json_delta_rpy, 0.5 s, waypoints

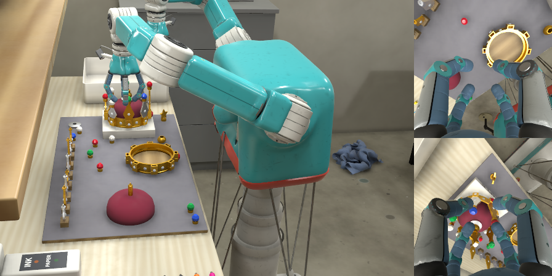R 292 -383 235, -1 0 -100, 0 100 0, 39, tips 0 -26 123, 26 0 123, 0 26 123, -26 0 123. L 417 -35 237, 0 1 -100, 0 -100 -1, 39, tips 0 26 123, 26 0 123, 0 -26 123, -26 0 123. Base. Camera 485 1355 819, -19 -87 -45, -98 19 5

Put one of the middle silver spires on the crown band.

{"right": {"position": {"x": 138.3, "y": 104.7, "z": -35.0}, "rotation": {"roll": 0.3, "pitch": 0.3, "yaw": -0.5}, "thumb": {"thumb_x": 0.0, "thumb_y": -0.1, "thumb_z": 0.0}, "index": {"index_x": 0.6, "index_y": 0.0, "index_z": -0.3}, "middle": {"middle_x": 0.0, "middle_y": 0.5, "middle_z": -0.3}, "ring": {"ring_x": -0.5, "ring_y": 0.0, "ring_z": -0.3}}, "left": {"position": {"x": 117.9, "y": 99.3, "z": -97.9}, "rotation": {"roll": 0.0, "pitch": 0.2, "yaw": -0.8}, "thumb": {"thumb_x": 0.0, "thumb_y": 0.1, "thumb_z": 0.0}, "index": {"index_x": 0.5, "index_y": 0.0, "index_z": -0.2}, "middle": {"middle_x": 0.0, "middle_y": -0.6, "middle_z": -0.2}, "ring": {"ring_x": -0.3, "ring_y": 0.0, "ring_z": 0.1}}}
